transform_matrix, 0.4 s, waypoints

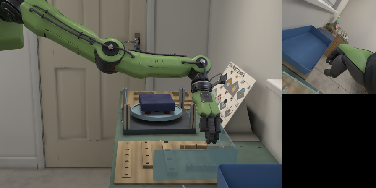R 360 -732 187, -4 -4 -100, -62 -79 5, 24, tips 15 28 124, 24 66 126, 6 66 125, -10 40 66. Base. Camera -576 -1372 627, 68 68 -27, 71 -70 1
matrix: 0.787 -0.616 -0.036 0.360 -0.617 -0.786 -0.035 -0.732 -0.007 0.050 -0.999 0.187; gripper: 0.024; thumb: 0.015 0.028 0.124; index: 0.024 0.066 0.126; middle: 0.006 0.066 0.125; ring: -0.010 0.040 0.066
base: 0.000 0.000 0.000

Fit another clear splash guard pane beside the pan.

matrix: 0.786 -0.617 -0.037 0.360 -0.618 -0.786 -0.035 -0.732 -0.007 0.051 -0.999 0.162; index: 0.024 0.067 0.126
